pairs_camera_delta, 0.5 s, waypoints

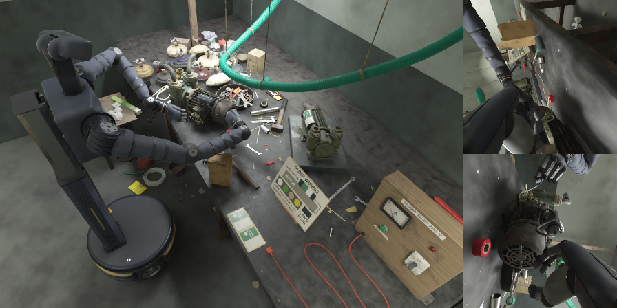R 29 -200 1601, 34 -29 89, -84 -52 15, 26, tips 15 26 125, 24 67 125, 6 67 126, -10 41 66, -21 39 59. L -246 -209 1664, 71 -1 70, -57 -59 57, 0, tips 16 -39 106, 19 -53 109, 7 -45 64, -10 -43 58, -22 -41 52. Base. Camera 1932, 0 -68 -73

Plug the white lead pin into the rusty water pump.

R: position x=+0 y=+0 z=+0 grip=+1 thumb thumb_x=+0 thumb_y=+0 thumb_z=+0 index index_x=+0 index_y=-1 index_z=+0 middle middle_x=+0 middle_y=+0 middle_z=+0 ring ring_x=+0 ring_y=+0 ring_z=+0 little little_x=+0 little_y=+0 little_z=+0 | L: position x=+2 y=-24 z=+2 rotation rx=+7.9 ry=+11.6 rz=-4.4 thumb thumb_x=+3 thumb_y=-11 thumb_z=-6 index index_x=+2 index_y=+13 index_z=-9 middle middle_x=+0 middle_y=+0 middle_z=-1 ring ring_x=+0 ring_y=+0 ring_z=+0 little little_x=+1 little_y=+0 little_z=+0 | base forward=+0 left=+0 turn_left=+0.0
